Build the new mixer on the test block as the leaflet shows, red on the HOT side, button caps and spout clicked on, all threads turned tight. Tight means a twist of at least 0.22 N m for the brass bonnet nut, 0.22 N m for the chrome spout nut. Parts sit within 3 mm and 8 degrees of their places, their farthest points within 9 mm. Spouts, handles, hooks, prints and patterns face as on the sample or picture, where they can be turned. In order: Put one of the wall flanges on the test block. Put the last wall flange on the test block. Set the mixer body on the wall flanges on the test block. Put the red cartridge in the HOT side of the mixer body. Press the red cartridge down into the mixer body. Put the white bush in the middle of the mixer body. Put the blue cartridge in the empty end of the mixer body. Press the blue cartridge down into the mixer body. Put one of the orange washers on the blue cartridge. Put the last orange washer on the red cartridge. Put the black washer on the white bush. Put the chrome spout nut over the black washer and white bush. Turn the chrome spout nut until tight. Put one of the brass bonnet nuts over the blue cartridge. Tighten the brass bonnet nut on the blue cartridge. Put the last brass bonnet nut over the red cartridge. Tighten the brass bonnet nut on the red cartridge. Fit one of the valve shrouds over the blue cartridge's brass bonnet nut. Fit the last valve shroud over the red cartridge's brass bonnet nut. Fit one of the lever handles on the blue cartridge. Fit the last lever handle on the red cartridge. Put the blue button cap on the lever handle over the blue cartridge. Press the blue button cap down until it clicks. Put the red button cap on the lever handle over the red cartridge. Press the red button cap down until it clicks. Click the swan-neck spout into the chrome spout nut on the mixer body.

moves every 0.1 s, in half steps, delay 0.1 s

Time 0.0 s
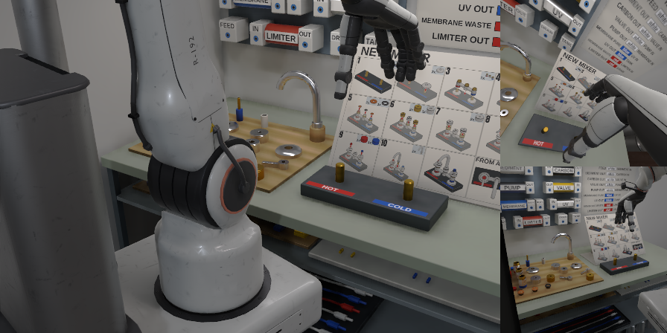C525 R558580514500600499575501566136t521485675i530648677m506649678r482650673l460647646e477492408

hold
B499504500
B495514500
R498498501 B491528500
B487540500
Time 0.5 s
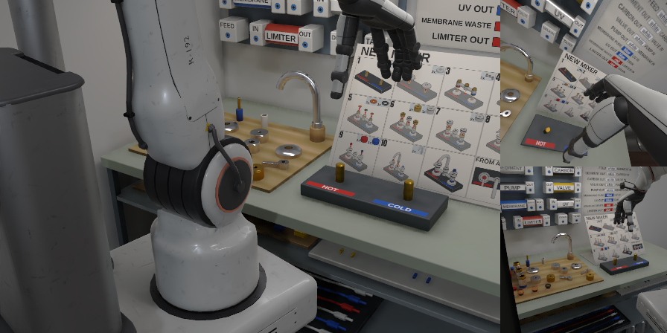C525 R553580517499600499575501566136t521485675i530648677m506649678r482650673l460647646e471492411

B483550500
B481555500
B481556500
R499500498 B483552500
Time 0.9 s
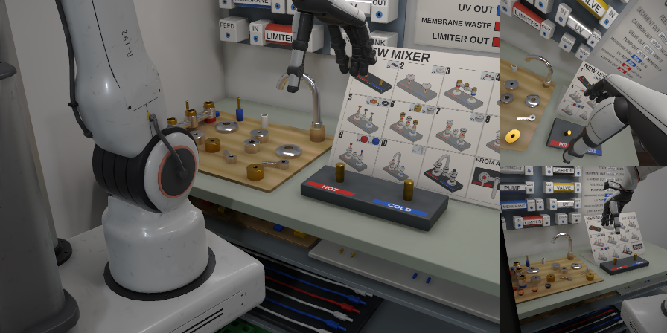C525 R531580529500600499575501566136t521485675i530648677m506649678r482650673l460647646e450492423

B485546500
B488536500
B492525500
B496511501
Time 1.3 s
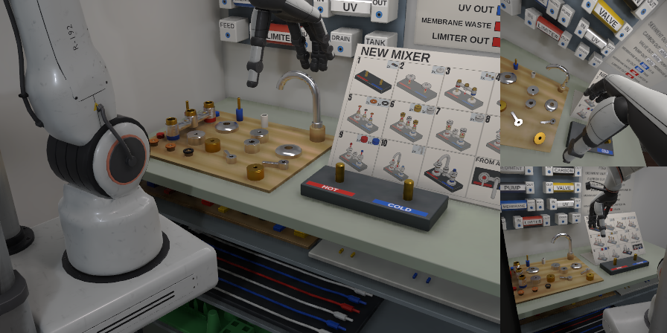C525 R516580538500600499575501566136t521484675i530648677m506649678r482650673l460647646e435492432

hold
hold
hold
hold
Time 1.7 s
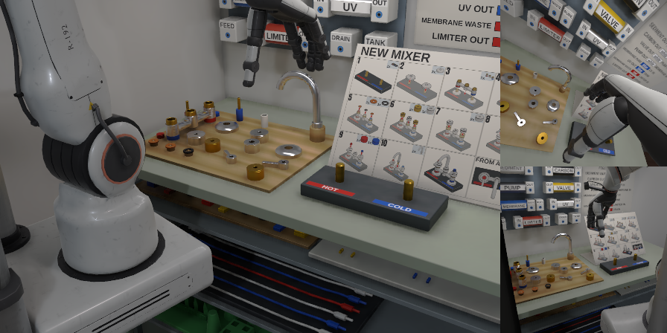C525 R516580538500600499575501566136t521484675i530648677m506649678r482650673l460647646e435492432

hold
hold
hold
R499502498
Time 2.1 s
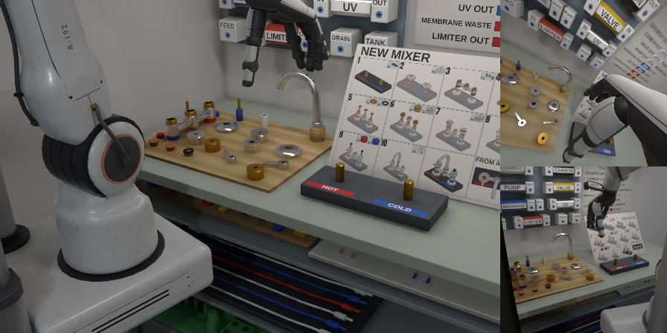C525 R515580538500600499575501566136t521484675i530648677m506649678r482650673l460647646e434492432

R499510498e500510500
R502522499e500526500
R501536497e500538500
R499548498e501542502
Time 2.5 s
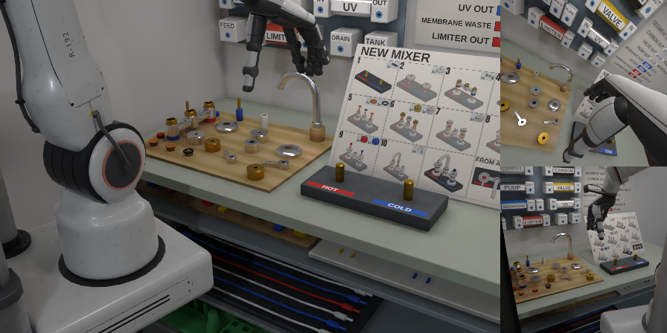C525 R515585538500600499575501566136t521484675i530648677m506649678r482650673l460647646e434496432

R499550498e501542502
R502548499e501542502
R502542499e500542500
R499538498e500542500
